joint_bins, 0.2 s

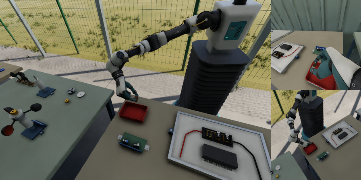R joints 27 69 56 111 -74 -10, 456 -587 938, 12 69 -71, 98 -17 0, 12, tips 17 27 124, 15 63 125, 7 45 62, -10 43 56, -22 42 51. Torso joints 301. Base. Camera 931 -502 1442, -72 -12 -68, -10 99 -7

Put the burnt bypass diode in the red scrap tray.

128 129 126 130 128 126 0 128 128 128 128 128 128 128 128 128 128 128 128 128 128 128 128 157 142 117
